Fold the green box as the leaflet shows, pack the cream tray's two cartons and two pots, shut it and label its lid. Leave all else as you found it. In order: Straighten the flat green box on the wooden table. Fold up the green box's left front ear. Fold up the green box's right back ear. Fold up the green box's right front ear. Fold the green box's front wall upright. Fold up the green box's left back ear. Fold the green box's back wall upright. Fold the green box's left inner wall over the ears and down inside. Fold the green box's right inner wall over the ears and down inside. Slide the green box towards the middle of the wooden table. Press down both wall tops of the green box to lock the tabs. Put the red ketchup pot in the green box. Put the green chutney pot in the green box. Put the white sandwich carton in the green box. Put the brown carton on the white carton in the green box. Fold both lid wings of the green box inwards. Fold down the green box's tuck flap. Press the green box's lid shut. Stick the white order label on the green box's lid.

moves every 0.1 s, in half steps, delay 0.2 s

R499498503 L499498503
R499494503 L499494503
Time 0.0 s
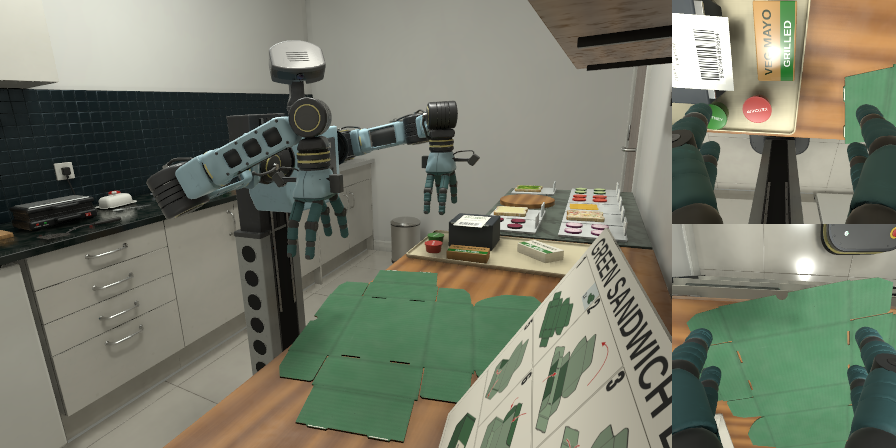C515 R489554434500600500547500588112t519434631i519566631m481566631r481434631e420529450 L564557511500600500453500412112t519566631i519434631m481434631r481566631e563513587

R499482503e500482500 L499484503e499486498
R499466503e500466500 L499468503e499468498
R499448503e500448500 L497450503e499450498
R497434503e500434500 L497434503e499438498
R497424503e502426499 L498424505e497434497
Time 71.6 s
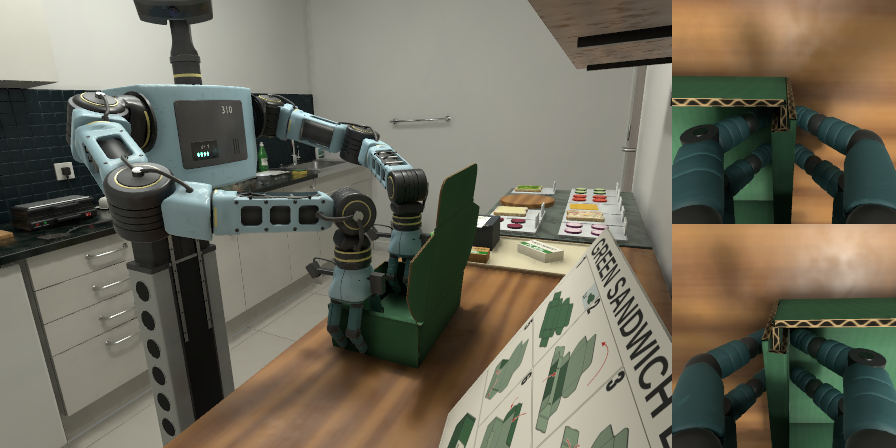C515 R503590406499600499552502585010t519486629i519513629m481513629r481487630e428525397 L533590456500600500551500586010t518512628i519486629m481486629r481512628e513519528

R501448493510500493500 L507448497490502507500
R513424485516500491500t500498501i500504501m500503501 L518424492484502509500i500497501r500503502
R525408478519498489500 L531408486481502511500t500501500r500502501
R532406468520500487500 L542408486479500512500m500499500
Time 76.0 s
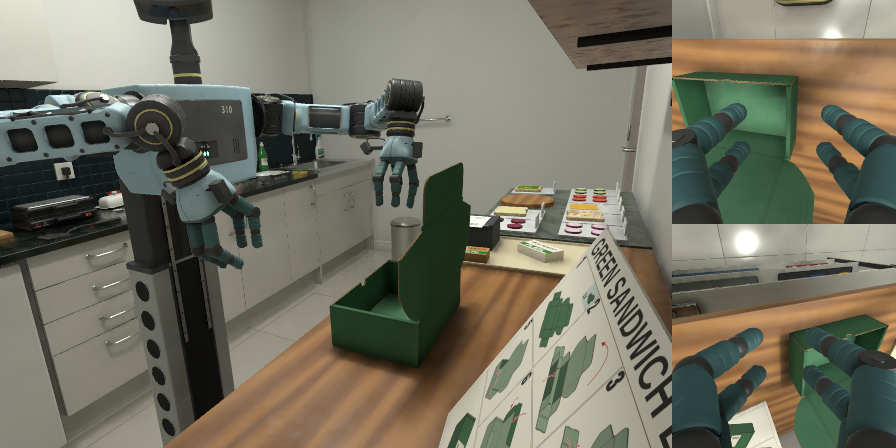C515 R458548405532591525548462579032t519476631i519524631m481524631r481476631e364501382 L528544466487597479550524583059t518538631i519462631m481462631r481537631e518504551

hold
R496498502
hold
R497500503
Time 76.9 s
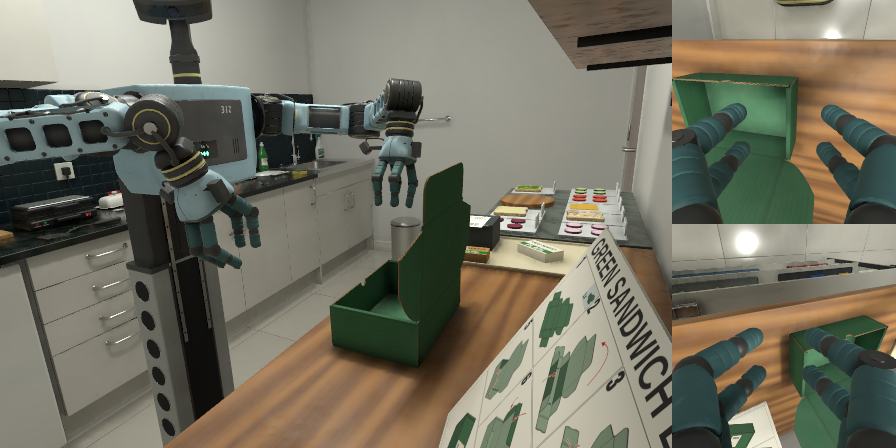C515 R458548405532591525548462579032t519476631i519524631m481524631r481476631e364500382 L528544466487597479550524583059t518538631i519462631m481462631r481537631e518504551

B515533463
R508498508500500500500 B520544451
B524551443
B525552441
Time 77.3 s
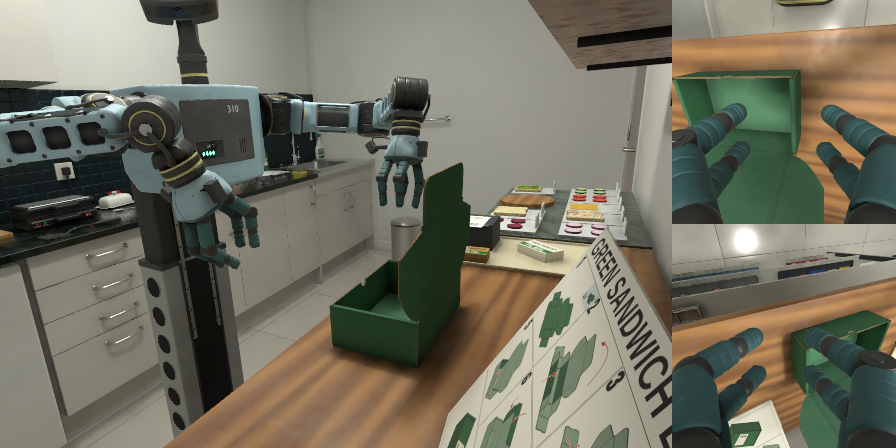C515 R457548406534591523554461575032t519476631i519524631m481524631r481476631e364501388 L532544462486597480556524579059t518538631i519462631m481462631r481537631e527504550

B523548445
B518539456
B512527470
hold
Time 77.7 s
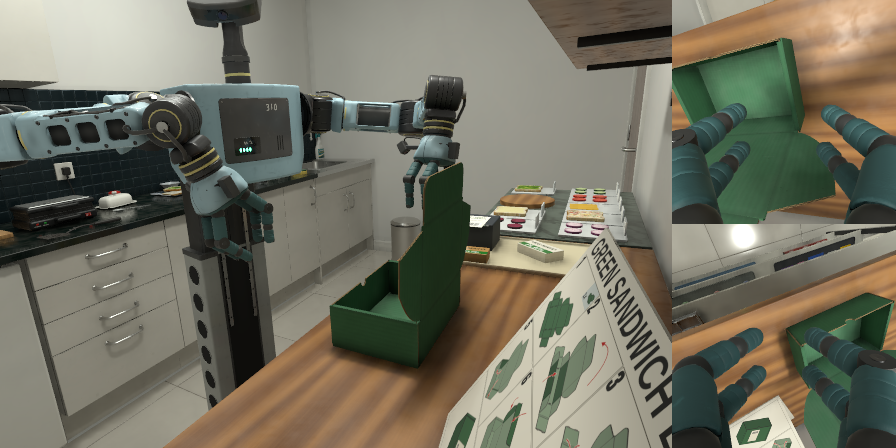C515 R462548411536591518564462566032t519476631i519524631m481524631r481476631e365500409 L544545456483597482567525570059t518538631i519462631m481462631r481537631e552504541

hold
hold
R494500501
hold
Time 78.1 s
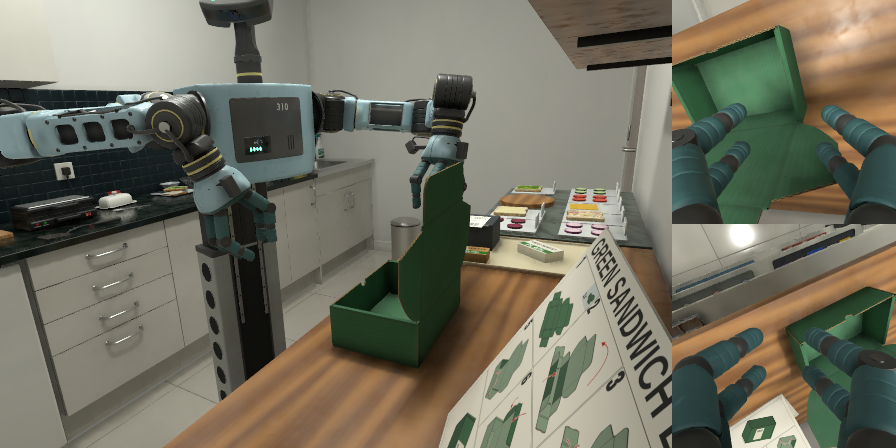C515 R462548412538591516567461563032t519476631i519524631m481524631r481476631e365500415 L546544453482597483571524566059t518538631i519462631m481462631r481537631e560504537

hold
hold
hold
hold
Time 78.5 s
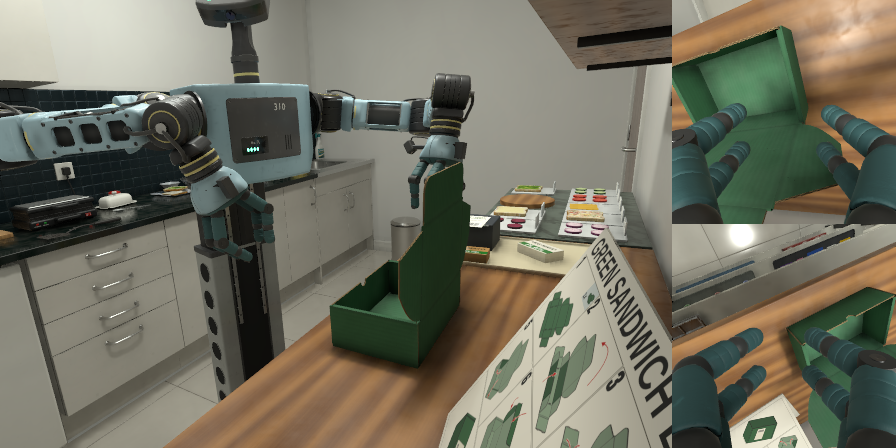C515 R462548412538591516567461563032t519476631i519524631m481524631r481476631e365500415 L546544453482597483571524567059t518538631i519462631m481462631r481537631e560504537

hold
hold
hold
L509518544504492498500
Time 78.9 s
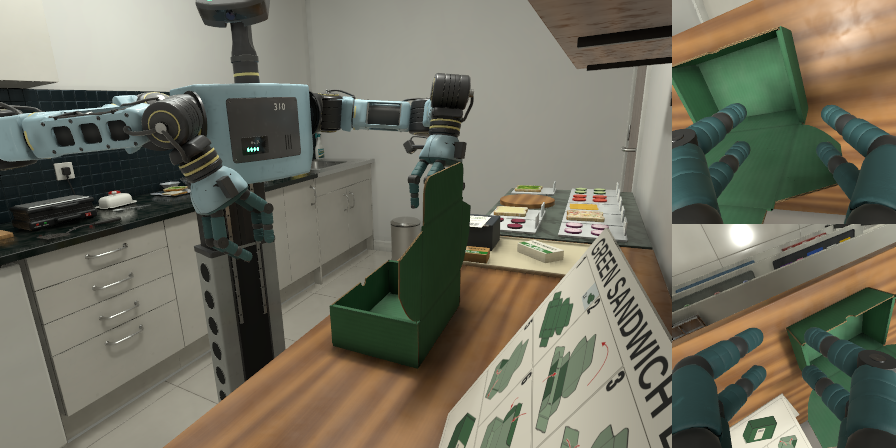C515 R462548412538591516567461563032t519476631i519524631m481524631r481476631e365500415 L546544453482597483571524567059t518538631i519462631m481462631r481537631e560504537

L516536585507484495500
L522550619508476494500
L524554634510474493500
L524556638511472495500
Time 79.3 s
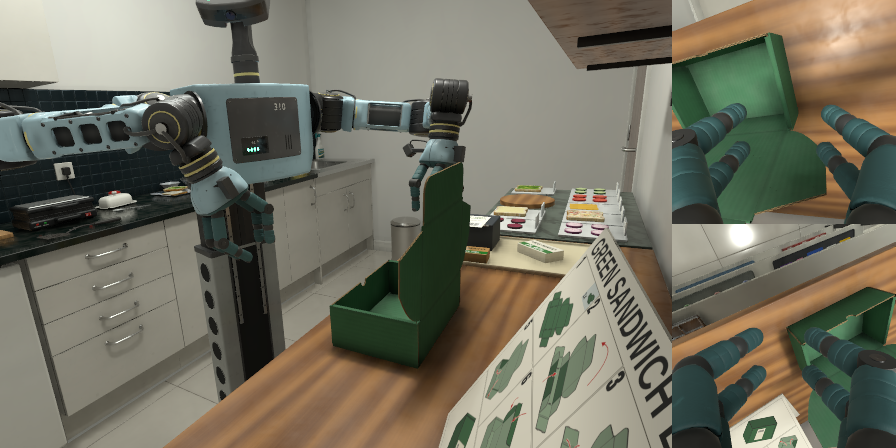C515 R462548412538591516567461563032t519476631i519524631m481524631r481476631e365500415 L548548459485598484568522570059t518538631i519462631m481462631r481537631e560505542

L524558638513470494500
L524558638513470494500
L524558638515470494500
L524560638514472492500
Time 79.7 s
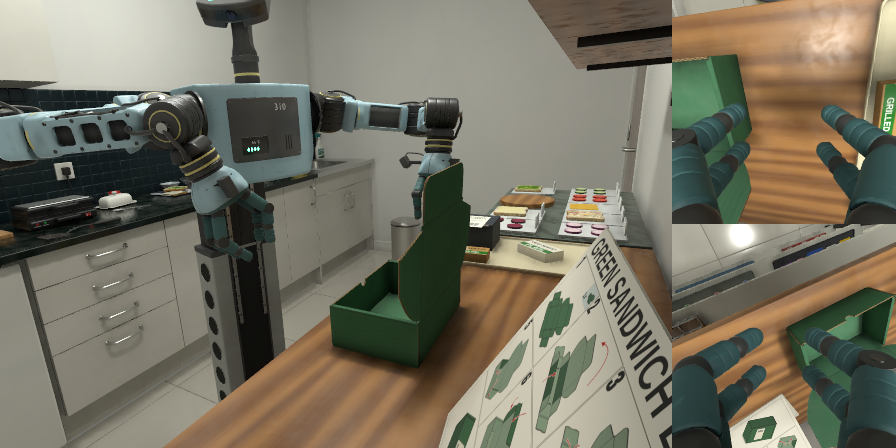C515 R462548412538591516567461563032t519476631i519524631m481524631r481476631e365500415 L552556480490599487557516581059t518538631i519462631m481462631r481537631e560506561

L526560637514472492500
L527562635512472493500
L530562633513472494500
L534562631513472494500
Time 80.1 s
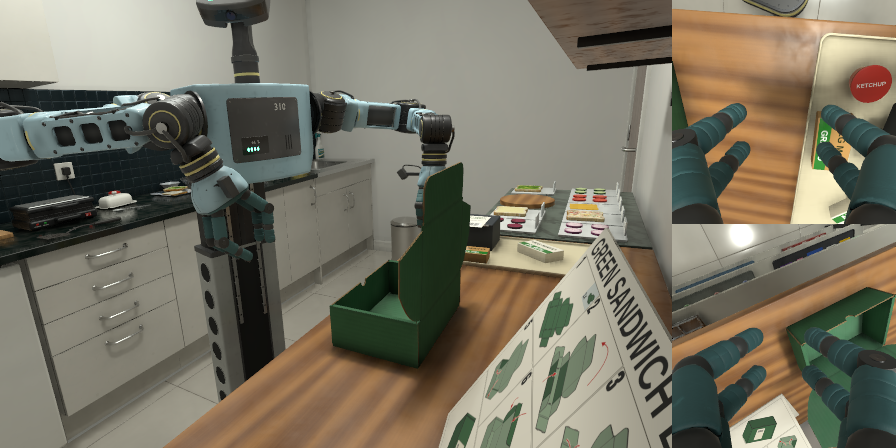C515 R462548412538591516567461563032t519476631i519524631m481524631r481476631e366500415 L556566502496600493544508590059t518538631i519462631m481462631r481537631e555503580

L535558624511474495500
L527542591508482494500
L514524553
L505508522504496498500
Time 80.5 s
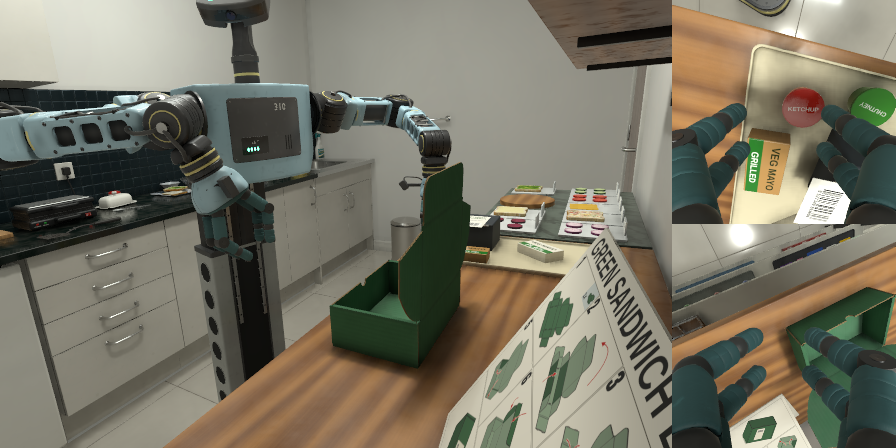C515 R462548412538591516567461563032t519476631i519524631m481524631r481476631e366500415 L560575519499600498532503595059t518538631i519462631m481462631r481537631e547498593

L501502506
hold
hold
hold
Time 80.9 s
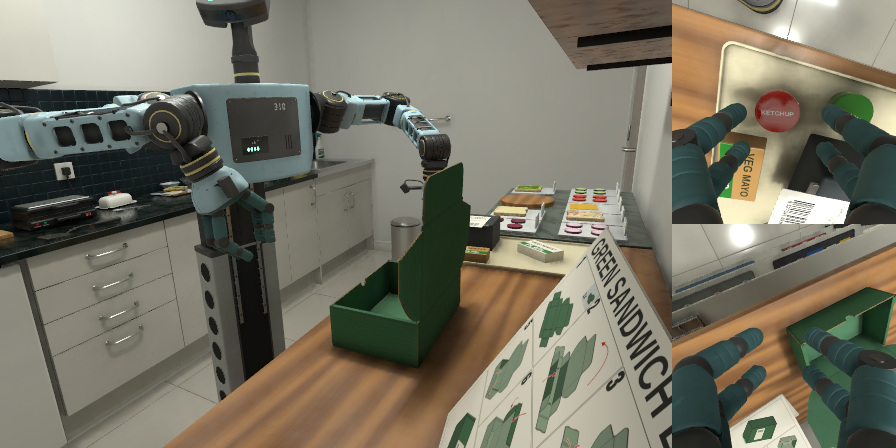C515 R462548412538591516567461563032t519476631i519524631m481524631r481476631e366500415 L562578526500600500527500596059t518538631i519462631m481462631r481537631e545496596

hold
hold
L499500498
hold
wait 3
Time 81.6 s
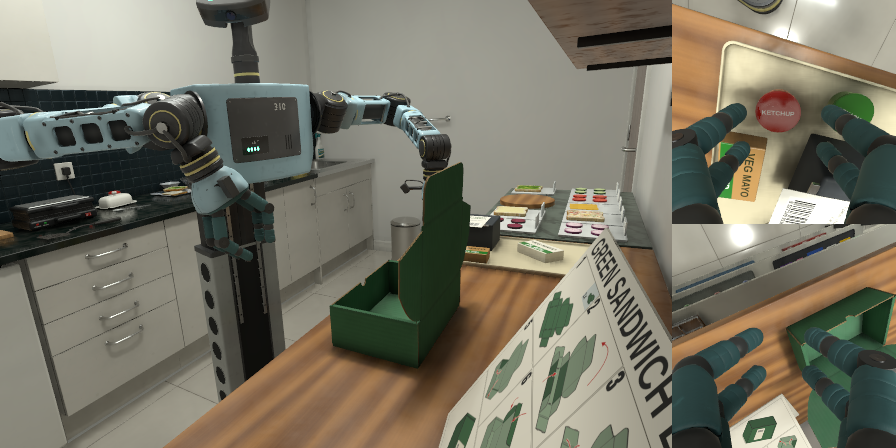C515 R462548412538591516567461563032t519476631i519524631m481524631r481476631e366500415 L562578526500600500527500596059t518538631i519462631m481462631r481537631e545497595

L496506495t500495500i500505500m500505500r500495500
L494516492
L496532491t500495500i500505500m500505500r500495500
L498546495t500495500i500505500m500505500r500495500
L499552498t500495500i500505500m500505500r500495500
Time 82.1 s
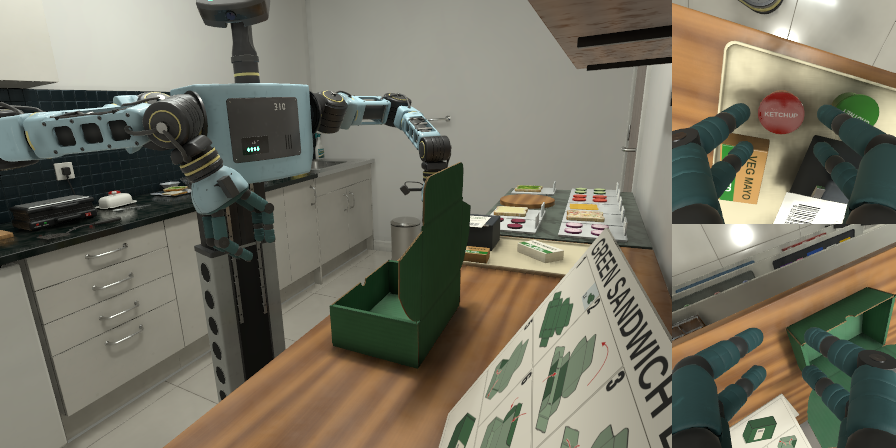C515 R462548412538591516567461563032t519476631i519524631m481524631r481476631e366500415 L562579525500600500527500596052t518534631i519466631m481465631r481534631e546497595

L496552502t500495500i500505500m500505500r500495500
L499536503t500495500i500505500m500505500r500495500
Lt500495500i500505500m500505500r500495500
Lt500495500i500506500m500505500r500495500
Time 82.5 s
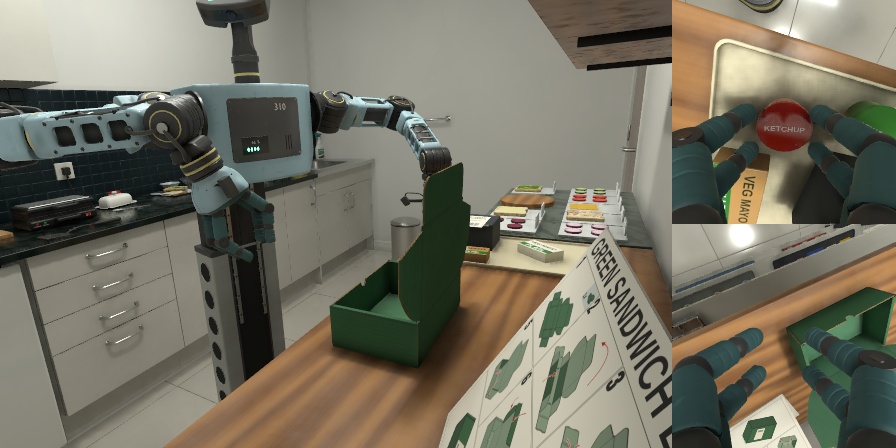C515 R462548412538591516567461563032t519476631i519524631m481524631r481476631e366500415 L562586524500600500527500596042t518529631i519470631m481470631r481530631e547500592

L498502501t500495500i500506500m500505500r500495500
Lt500495500i500506500m500505500r500495500
Lt501500500i500501500m500501500r500498500
Lt500497499i500506498m500505499r500495499
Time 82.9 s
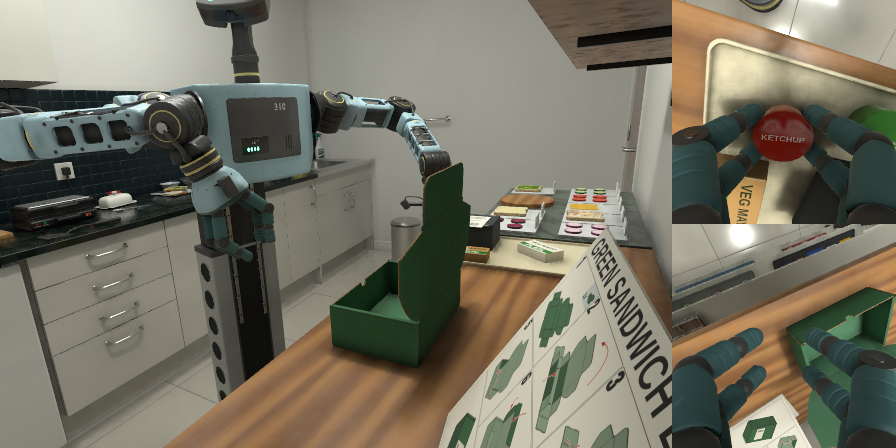C515 R462548412538591516567461563032t519476631i519524631m481524631r481476631e366500415 L562589524500600500527500596032t518523631i519475631m481475631r481524631e548501592

L498496501t500494498i500511497m500510497r500490497
L498478501
L495458493i500509497
L479446457500504500500
L458446414500506500500
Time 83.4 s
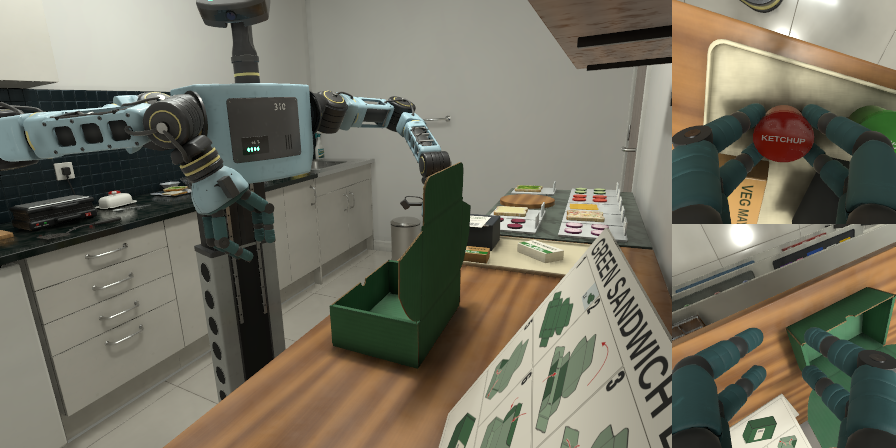C515 R462548412538591516567461563032t519476631i519524631m481524631r481476631e366500415 L562588524500600500527500596028t518522631i519478631m481477631r481523631e548501592

L442450377500510500500t500494498i500509497e548542415
L432452361500512500500e553546392
L428452357500512500500e551540373
L426454356499512498500
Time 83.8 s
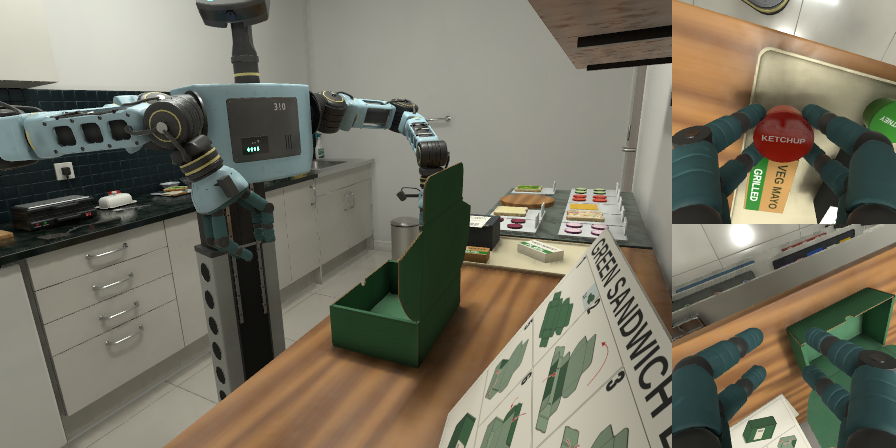C515 R462548413538591516567461563032t519476631i519524631m481524631r481476631e366500415 L557580514500600500530500596028t518522631i519478631m481477631r481523631e551503587

L426456356497514499500
L425460354497514499500
L427464353498514501500
L426468351498514501500i500511497m500510497r500489497
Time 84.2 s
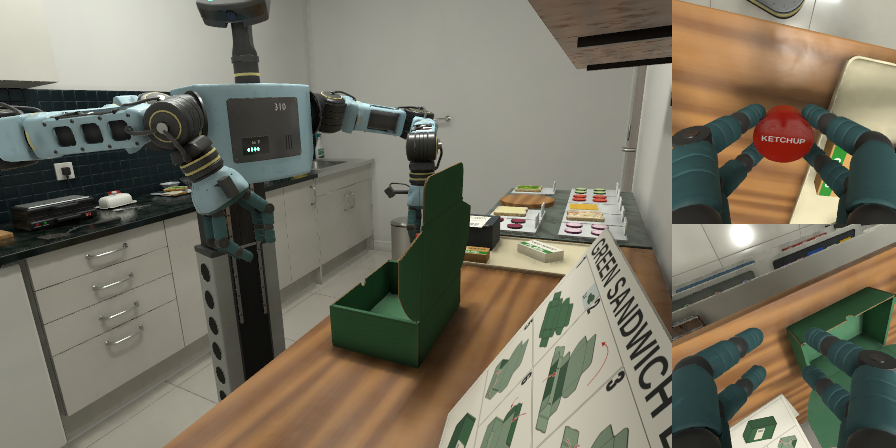C515 R462548412538591516567461563032t519476631i519524631m481524631r481476631e366500415 L548574494500600501535499594028t519522630i519478631m481477631r481523631e558510566

L426474351498514501500t500493498i500512496m500512496r500488496
L425482349498514501500i500513496r500487496e462502335
L426492351498516501500
L429500359497516499500
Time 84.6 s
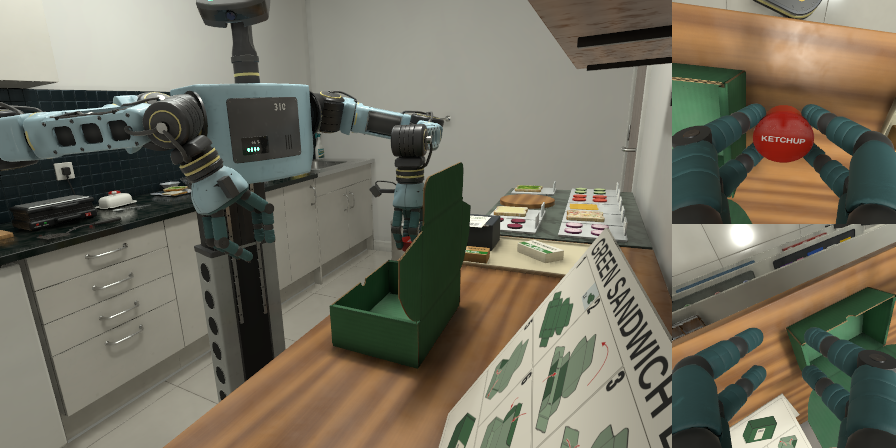C515 R462548412538591516568461563032t519476631i519524631m481524631r481476631e366500415 L536568468500600501543499590027t519521630i519478631m481477631r481522631e559513541

L447504399497512499500
L470504441
hold
L499500498t500494499i500510498m500510498r500489497
